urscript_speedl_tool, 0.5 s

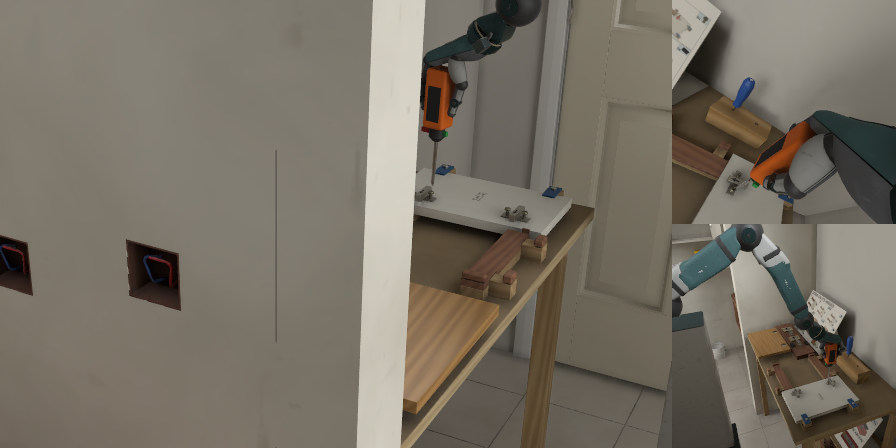R 195 610 1880, -10 100 -1, -78 -7 62, 35, tips 15 18 124, 23 68 126, 6 69 125. Base. Camera 825, 1 41 91, 100 -2 0

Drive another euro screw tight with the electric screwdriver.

speedl(in_tool([-0.003, -0.001, 0.017, 0.00, 0.04, 0.05]), a=5)
rq_move(201)
set_thumb([0.000, 0.000, 0.000])
set_index([0.000, 0.000, 0.000])
set_middle([0.000, 0.000, 0.000])
set_base([0.000, 0.000, 0.000])
